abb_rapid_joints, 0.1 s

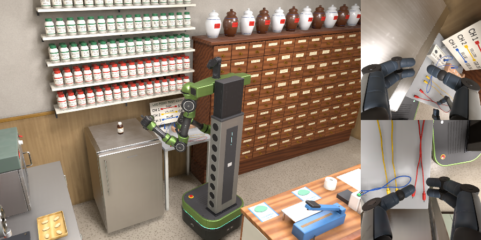R joints -58 8 114 143 99 49, 365 109 78, 1 -2 -100, -100 9 -1, 20, tips 0 -19 130, 12 18 131, -12 18 131. L joints 45 5 125 81 -100 100, 496 361 214, 64 -24 -73, 26 -83 50, 21, tips 0 20 130, 12 -18 130, -12 -18 131. Torso joints 500. Base. Camera -1659 1605 1385, 73 -54 -41, -60 -80 0
T_ROB_R: MoveAbsJ [-58.1,7.9,113.5,143.5,99.1,49.5], vmax, fine, tool0;
T_ROB_R: g_MoveTo 19.9;
T_ROB_R: Set_thumb [0.0,-19.2,129.7];
T_ROB_R: Set_index [11.5,17.8,130.6];
T_ROB_R: Set_middle [-11.5,17.8,130.6];
T_ROB_L: MoveAbsJ [44.7,4.6,125.3,80.6,-100.2,99.6], vmax, fine, tool0;
T_ROB_L: g_MoveTo 20.7;
T_ROB_L: Set_thumb [0.0,19.6,129.6];
T_ROB_L: Set_index [11.5,-18.4,130.3];
T_ROB_L: Set_middle [-11.5,-18.1,130.6];
Set_torso [499.8];
Set_base [0.0,0.0,0.0];

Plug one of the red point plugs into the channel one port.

T_ROB_R: MoveAbsJ [-62.6,14.0,105.2,141.9,96.8,54.1], vmax, fine, tool0;
T_ROB_R: g_MoveTo 20.1;
T_ROB_R: Set_thumb [0.0,-19.6,129.7];
T_ROB_R: Set_index [11.5,18.4,131.0];
T_ROB_R: Set_middle [-11.5,18.4,131.0];
T_ROB_L: g_MoveTo 20.5;
T_ROB_L: Set_thumb [0.0,19.8,129.6];
T_ROB_L: Set_index [11.5,-19.0,130.7];
T_ROB_L: Set_middle [-11.5,-18.4,130.8];
Set_base [0.1,0.0,0.0];
